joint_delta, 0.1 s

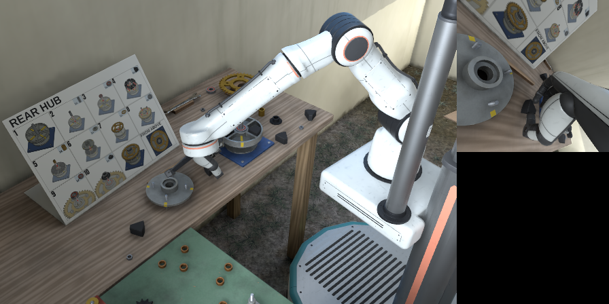R joints -69 33 91 -71 95 63, 390 430 15, -7 -42 -90, 97 -23 3, 15, tips 24 41 155, 24 92 157, 9 62 106, -14 57 94, -31 56 84. Torso joints 394. Base. Camera -482 1052 957, 61 -47 -64, -62 -78 -1

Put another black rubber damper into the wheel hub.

R500501503502494506499t500500500i500500500m500500500r500500499l500500499 B500500500
